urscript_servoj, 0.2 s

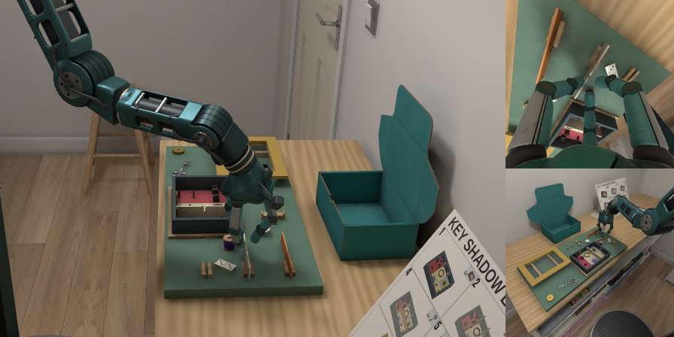R joints 12 19 68 22 -53 144, 546 -65 81, 0 0 -100, -96 -27 0, 21, tips 0 -19 153, 16 9 152, -16 9 152. Torso joints 833. Base. Camera 717 -1176 803, -13 88 -45, 98 17 5
servoj([0.2084, 0.3389, 1.1913, 0.3854, -0.9276, 2.5200])
rq_move(219)
set_thumb([0.000, -0.019, 0.153])
set_index([0.016, 0.009, 0.152])
set_middle([-0.016, 0.009, 0.152])
set_torso([0.833])
set_base([0.000, 0.000, 0.0000])

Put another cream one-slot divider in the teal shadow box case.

servoj([0.2085, 0.3502, 1.1108, 0.4076, -0.8628, 2.4839])
set_thumb([0.000, -0.019, 0.152])
set_index([0.016, 0.010, 0.152])
set_base([0.000, 0.000, 0.0005])
